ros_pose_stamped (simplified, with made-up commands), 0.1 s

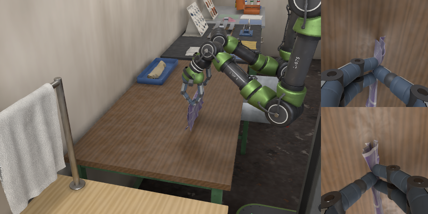R 462 -138 1015, 0 0 -100, -100 5 0, 0, tips 0 -5 145, 12 6 147, -12 6 146. L 461 61 1014, 0 0 -100, 100 0 0, 0, tips 0 7 145, 12 -4 146, -12 -4 146. Base. Camera 224 1233 1585, 28 -85 -45, -96 -30 -3
right_pose: {position: {x: 0.4621, y: -0.1384, z: 1.0150}, orientation: {x: -0.691, y: 0.723, z: -0.001, w: 0.002}}
right_gripper: {position: 0.0000}
right_thumb: {thumb_x: 0.0000, thumb_y: -0.0054, thumb_z: 0.1454}
right_index: {index_x: 0.0115, index_y: 0.0061, index_z: 0.1466}
right_middle: {middle_x: -0.0115, middle_y: 0.0058, middle_z: 0.1461}
left_pose: {position: {x: 0.4615, y: 0.0615, z: 1.0142}, orientation: {x: 0.706, y: 0.708, z: -0.001, w: 0.002}}
left_gripper: {position: 0.0000}
left_thumb: {thumb_x: 0.0000, thumb_y: 0.0073, thumb_z: 0.1447}
left_index: {index_x: 0.0115, index_y: -0.0039, index_z: 0.1459}
left_middle: {middle_x: -0.0115, middle_y: -0.0038, middle_z: 0.1464}
base: {forward: 0.0000, left: 0.0000, turn_left: 0.000}

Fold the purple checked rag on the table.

right_pose: {position: {x: 0.4622, y: -0.1387, z: 1.0149}, orientation: {x: -0.691, y: 0.723, z: -0.001, w: 0.002}}
right_thumb: {thumb_x: 0.0000, thumb_y: 0.0082, thumb_z: 0.1384}
right_index: {index_x: 0.0115, index_y: -0.0048, index_z: 0.1416}
right_middle: {middle_x: -0.0115, middle_y: -0.0040, middle_z: 0.1416}
left_pose: {position: {x: 0.4615, y: 0.0616, z: 1.0141}, orientation: {x: 0.706, y: 0.708, z: -0.001, w: 0.002}}
left_thumb: {thumb_x: 0.0000, thumb_y: -0.0046, thumb_z: 0.1388}
left_index: {index_x: 0.0115, index_y: 0.0052, index_z: 0.1418}
left_middle: {middle_x: -0.0115, middle_y: 0.0061, middle_z: 0.1420}
base: {forward: 0.0000, left: -0.0001, turn_left: 0.000}
